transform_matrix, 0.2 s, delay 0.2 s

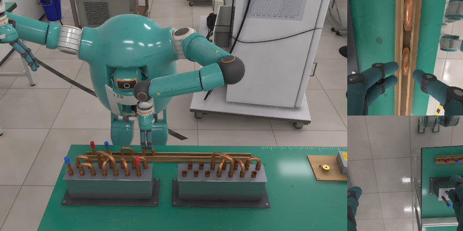R 336 -342 1201, 0 0 -100, 0 100 0, 126, tips 0 -75 146, 12 74 147, -12 74 147. L 363 95 884, 0 0 -100, -100 0 0, 21, tips 0 20 145, 12 -18 147, -12 -19 147. Base. Camera 1313 233 1748, -79 -3 -61, -3 100 -1
right matrix: -1.000 0.000 0.000 0.336 0.000 1.000 0.002 -0.342 0.000 0.002 -1.000 1.201; gripper: 0.126; thumb: 0.000 -0.075 0.146; index: 0.012 0.074 0.147; middle: -0.012 0.074 0.147
left matrix: -0.002 -1.000 0.000 0.363 -1.000 0.002 0.004 0.095 -0.004 0.000 -1.000 0.884; gripper: 0.021; thumb: 0.000 0.020 0.145; index: 0.012 -0.018 0.147; middle: -0.012 -0.019 0.147
base: 0.000 0.000 0.000

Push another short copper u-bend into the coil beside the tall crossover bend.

left matrix: -0.002 -1.000 0.000 0.362 -1.000 0.002 0.003 0.094 -0.003 0.000 -1.000 0.857; middle: -0.012 -0.018 0.147
